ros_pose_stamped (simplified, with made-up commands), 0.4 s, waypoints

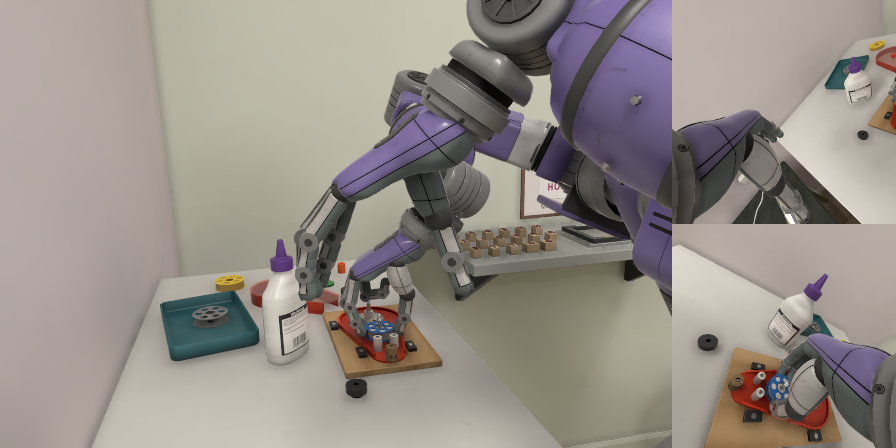R 449 -18 933, 0 0 -100, 98 -22 0, 35, tips 15 20 124, 24 70 125, 6 70 125, -10 40 63. L 458 285 1108, 0 0 -100, -98 20 0, 96, tips 15 12 123, 21 -106 124, 4 -106 125, -13 -107 122. Base. Camera 491 721 1261, 1 -97 -23, -100 0 -5
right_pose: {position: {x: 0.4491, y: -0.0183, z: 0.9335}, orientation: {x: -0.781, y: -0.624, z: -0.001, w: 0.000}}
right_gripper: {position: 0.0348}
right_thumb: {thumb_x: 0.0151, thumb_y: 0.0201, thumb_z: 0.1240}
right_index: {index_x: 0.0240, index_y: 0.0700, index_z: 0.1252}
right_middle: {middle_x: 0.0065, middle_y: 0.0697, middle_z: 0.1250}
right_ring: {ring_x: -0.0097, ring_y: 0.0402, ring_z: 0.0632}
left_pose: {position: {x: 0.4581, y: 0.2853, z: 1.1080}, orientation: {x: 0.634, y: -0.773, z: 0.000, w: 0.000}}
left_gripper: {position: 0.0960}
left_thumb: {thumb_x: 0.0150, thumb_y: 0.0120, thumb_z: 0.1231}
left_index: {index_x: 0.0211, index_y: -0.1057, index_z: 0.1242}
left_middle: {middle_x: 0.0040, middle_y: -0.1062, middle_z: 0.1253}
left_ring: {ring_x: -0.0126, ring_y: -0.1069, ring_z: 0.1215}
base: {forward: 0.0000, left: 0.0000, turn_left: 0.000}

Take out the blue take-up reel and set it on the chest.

right_pose: {position: {x: 0.4475, y: -0.0141, z: 0.9696}, orientation: {x: -0.784, y: -0.621, z: -0.001, w: 0.000}}
right_gripper: {position: 0.0199}
right_thumb: {thumb_x: 0.0160, thumb_y: 0.0300, thumb_z: 0.1223}
right_index: {index_x: 0.0232, index_y: 0.0641, index_z: 0.1243}
right_middle: {middle_x: 0.0064, middle_y: 0.0659, middle_z: 0.1238}
right_ring: {ring_x: -0.0097, ring_y: 0.0402, ring_z: 0.0590}
left_pose: {position: {x: 0.4580, y: 0.2855, z: 1.1082}, orientation: {x: 0.634, y: -0.773, z: 0.000, w: 0.000}}
base: {forward: -0.0001, left: -0.0001, turn_left: 0.000}
